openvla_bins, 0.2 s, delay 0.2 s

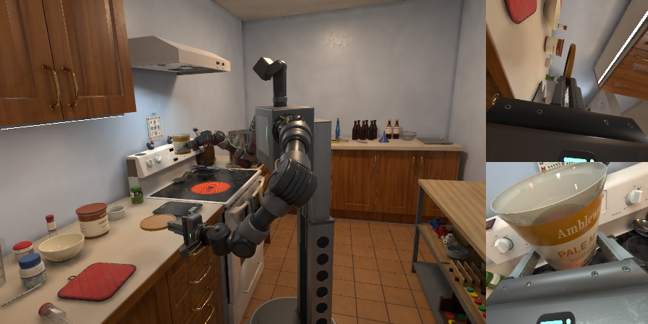R -388 -88 1937, -77 31 56, 51 -22 83, 106. L -241 217 988, -84 -8 54, -5 -97 -22, 8. Base. Camera 1495, -4 -97 -22

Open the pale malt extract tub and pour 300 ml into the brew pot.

132 140 82 128 115 125 224 128 128 128 128 128 128 0 128 128 128
